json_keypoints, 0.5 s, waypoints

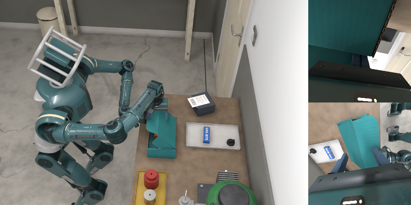R 508 -15 225, 8 0 -100, -100 -2 -8, 75. L 516 106 100, 100 4 -9, -4 100 -1, 2. Base. Camera 577 -1166 1547, -5 69 -73, 100 9 1
{"right": {"points": [498.2, -15.2, 344.4, 555.0, -13.8, 228.6, 460.8, -15.7, 220.9]}, "left": {"points": [396.3, 100.7, 110.9, 515.2, 116.8, 100.0, 516.2, 94.4, 100.3]}, "base": [0.0, 0.0, 0.000]}

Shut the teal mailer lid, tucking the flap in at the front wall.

{"right": {"points": [498.9, -15.1, 294.0, 550.8, -14.7, 177.9, 466.7, -16.4, 171.0]}, "left": {"points": [397.5, 100.2, 113.2, 516.2, 117.4, 101.1, 517.3, 93.9, 101.5]}, "base": [-0.1, 0.1, 0.000]}
